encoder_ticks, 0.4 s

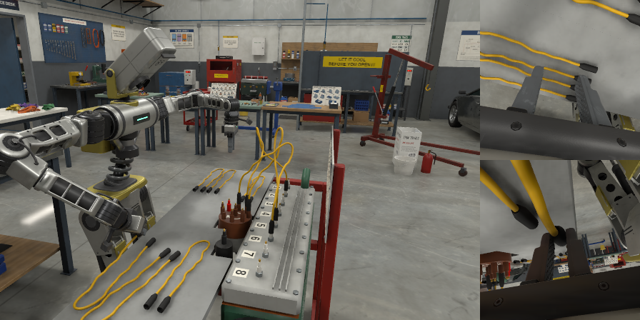R joints 81 94 -126 120 -50 43 -104, 233 -255 48, -2 74 -67, -100 -3 0, 16. L joints 111 80 -109 116 94 -90 42, 363 360 194, 0 -1 -100, 11 -99 1, 40. Torso joints 468. Base. Camera 830 -1159 610, -26 92 -28, 96 27 2
2974,3116,616,3410,1485,2540,862,16,3315,2962,804,3373,3120,1028,2526,40,468,0,0,2048

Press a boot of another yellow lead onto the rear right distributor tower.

3032,3080,765,3504,1221,2665,1228,0,3315,2962,804,3373,3120,1028,2525,40,468,0,0,2048
